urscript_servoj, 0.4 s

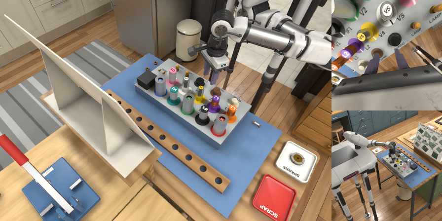R joints -74 95 72 134 73 99 143, 563 31 981, 0 -1 -100, -45 -89 1, 44. Torso joints 613. Base. Camera 1123 299 1572, -45 -39 -80, -66 75 0
servoj([-1.2831, 1.6610, 1.2515, 2.3474, 1.2723, 1.7255, 2.5025])
rq_move(154)
set_torso([0.613])
set_base([0.000, 0.000, 0.0000])

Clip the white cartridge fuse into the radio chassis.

servoj([-1.5452, 1.6654, 1.2740, 2.2837, 1.2965, 1.7243, 2.6377])
set_base([0.000, 0.000, -0.0002])
